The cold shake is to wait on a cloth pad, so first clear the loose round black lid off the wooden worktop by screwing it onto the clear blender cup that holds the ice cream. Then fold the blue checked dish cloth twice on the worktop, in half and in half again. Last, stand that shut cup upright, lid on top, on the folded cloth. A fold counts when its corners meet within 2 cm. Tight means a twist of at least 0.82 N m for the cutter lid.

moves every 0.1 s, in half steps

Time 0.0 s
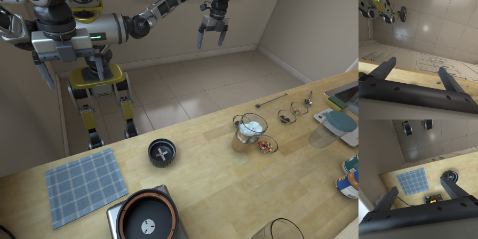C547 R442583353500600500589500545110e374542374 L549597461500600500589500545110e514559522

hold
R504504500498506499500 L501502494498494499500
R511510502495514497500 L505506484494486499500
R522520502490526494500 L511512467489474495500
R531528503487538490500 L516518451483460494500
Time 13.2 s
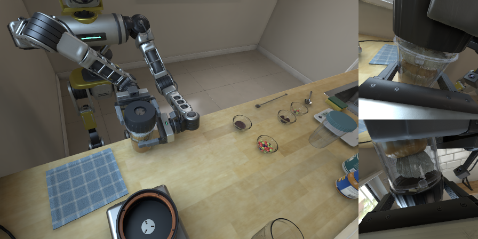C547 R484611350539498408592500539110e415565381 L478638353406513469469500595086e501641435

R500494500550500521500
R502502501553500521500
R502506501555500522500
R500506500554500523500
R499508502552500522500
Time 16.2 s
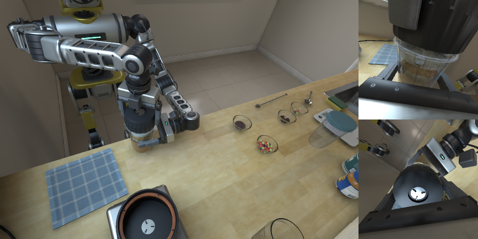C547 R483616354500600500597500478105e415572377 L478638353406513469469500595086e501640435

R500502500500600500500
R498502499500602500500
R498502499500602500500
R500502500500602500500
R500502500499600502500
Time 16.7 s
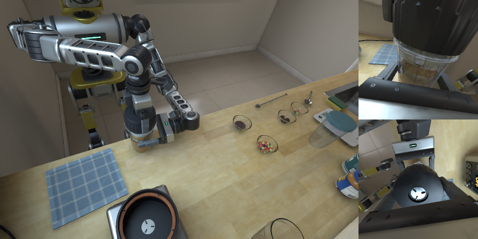C547 R483617354500600501530500405105e414571377 L478638353406514470469500595086e501640435

R500502500499600502500
R500502500499600502500
R498500499500584500500
R498500499500560500500
R498500499500546500500
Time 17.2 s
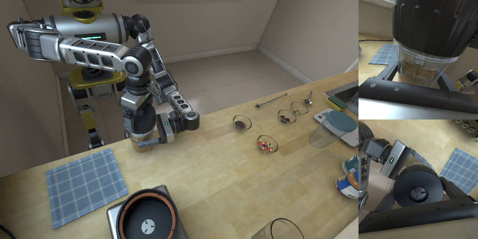C547 R483617354500600501461501408105e414571377 L478638353406514470469500595086e501640435

R499500502499544502500
R499500502499542502500
R499500502499542502500
R500500500500542500500
R498500499500542500500
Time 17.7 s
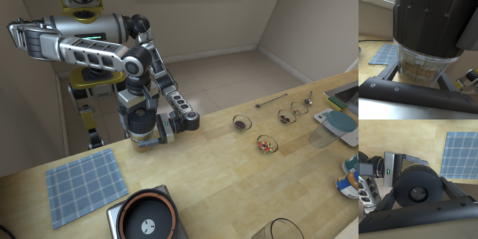C547 R483618354500600500427500432105e414571377 L478638353406514470470500595086e501640435

R500500500500544500500
R500500500500546500500
R500500500500492500500 L500498500500500500500
hold
hold
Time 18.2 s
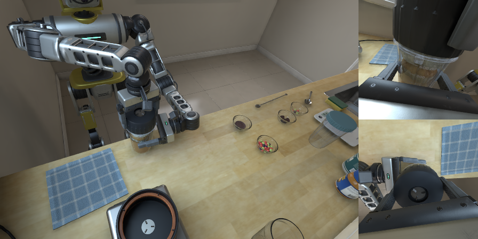C547 R483618354500600500420500440105e414571377 L478638353406514469468500595086e501640435

hold
L498498503500506500500
R499500502500496500500
R499500502500512500500
R499500502500530500500
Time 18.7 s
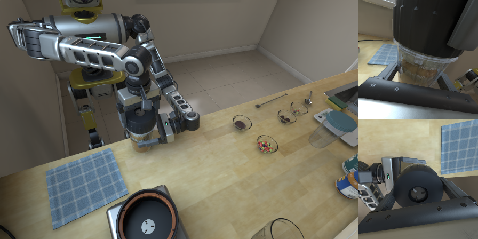C547 R482618355500600500417500444105e414570377 L477638353405514472472500596086e501640435

R500500500500538500500
R501500498500538500500
R502500497500526500500
hold
hold
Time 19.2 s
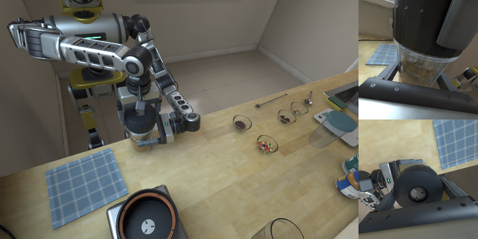C547 R482618355499600500409500458105e415570377 L477638354405514474474500596086e501639434

R501500498499520497500
R501500498499530497500
R502500497498526499500
hold
hold
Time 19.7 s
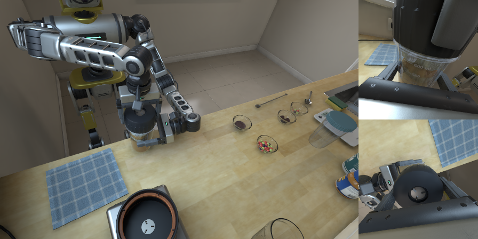C547 R482618355499600500406499467105e414570377 L477638354404514475475500597086e501638433

hold
R502500497501510498510
hold
R501500498
hold
